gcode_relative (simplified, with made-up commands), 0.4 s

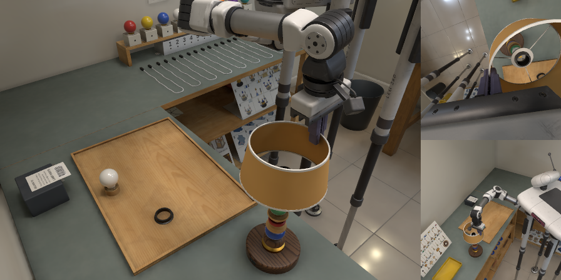R 296 509 344, -12 -6 -99, 88 45 -13, 2. Base. Camera 580 1016 762, -10 -78 -61, -99 14 -3

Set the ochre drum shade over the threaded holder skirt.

G91 G1 X-0.3 Y0.3 Z-15.5 A0.0 B0.0 C0.0 S0.2
